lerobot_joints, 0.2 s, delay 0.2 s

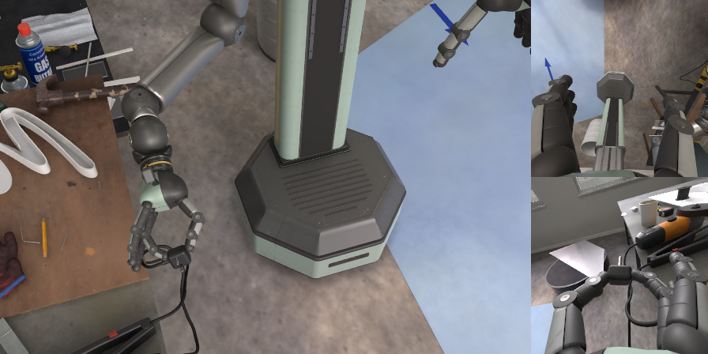R joints -4 9 51 87 -52 -9 105, 549 -539 881, 97 -1 -26, -5 -99 -14, 29, tips 0 -23 143, 23 78 145, 0 23 145, -23 82 144. L joints 133 -3 -122 73 -71 51 -107, 560 -22 1217, 0 0 -100, 0 -100 0, 126, tips 0 76 145, 23 -74 147, 0 -74 147, -23 -74 147. Torso joints 797. Camera 1165 -572 1834, -59 19 -78, 31 95 0
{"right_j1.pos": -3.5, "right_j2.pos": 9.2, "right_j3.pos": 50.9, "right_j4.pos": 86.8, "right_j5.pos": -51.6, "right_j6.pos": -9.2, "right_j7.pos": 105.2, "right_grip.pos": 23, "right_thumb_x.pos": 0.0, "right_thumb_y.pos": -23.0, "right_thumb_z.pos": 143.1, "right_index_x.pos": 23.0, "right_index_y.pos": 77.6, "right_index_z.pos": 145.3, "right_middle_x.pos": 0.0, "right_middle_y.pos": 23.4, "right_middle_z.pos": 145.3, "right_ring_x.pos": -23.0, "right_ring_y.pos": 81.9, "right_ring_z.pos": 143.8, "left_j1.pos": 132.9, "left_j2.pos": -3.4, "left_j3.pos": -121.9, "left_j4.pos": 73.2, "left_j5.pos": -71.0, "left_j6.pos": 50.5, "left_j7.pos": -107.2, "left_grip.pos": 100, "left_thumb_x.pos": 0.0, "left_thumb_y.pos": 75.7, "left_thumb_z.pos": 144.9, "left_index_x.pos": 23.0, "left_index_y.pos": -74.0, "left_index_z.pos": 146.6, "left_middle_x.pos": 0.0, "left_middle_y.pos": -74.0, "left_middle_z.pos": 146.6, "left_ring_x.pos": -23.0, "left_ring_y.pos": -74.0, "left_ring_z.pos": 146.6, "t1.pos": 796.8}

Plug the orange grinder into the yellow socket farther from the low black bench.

{"right_j1.pos": -1.0, "right_j2.pos": -0.8, "right_j3.pos": 54.5, "right_j4.pos": 74.8, "right_j5.pos": -51.8, "right_j6.pos": 13.0, "right_j7.pos": 104.6, "right_grip.pos": 11, "right_thumb_x.pos": 0.0, "right_thumb_y.pos": 18.2, "right_thumb_z.pos": 117.5, "right_index_x.pos": 23.0, "right_index_y.pos": 78.0, "right_index_z.pos": 145.2, "right_middle_x.pos": 0.0, "right_middle_y.pos": -34.9, "right_middle_z.pos": 98.4, "right_ring_x.pos": -23.0, "right_ring_y.pos": 80.4, "right_ring_z.pos": 144.4, "left_j1.pos": 132.9, "left_j2.pos": -3.6, "left_j3.pos": -121.9, "left_j4.pos": 73.0, "left_j5.pos": -71.0, "left_j6.pos": 50.6, "left_j7.pos": -107.2, "left_grip.pos": 100, "left_thumb_x.pos": 0.0, "left_thumb_y.pos": 75.7, "left_thumb_z.pos": 144.9, "left_index_x.pos": 23.0, "left_index_y.pos": -74.0, "left_index_z.pos": 146.6, "left_middle_x.pos": 0.0, "left_middle_y.pos": -74.0, "left_middle_z.pos": 146.6, "left_ring_x.pos": -23.0, "left_ring_y.pos": -74.0, "left_ring_z.pos": 146.6, "t1.pos": 796.8}
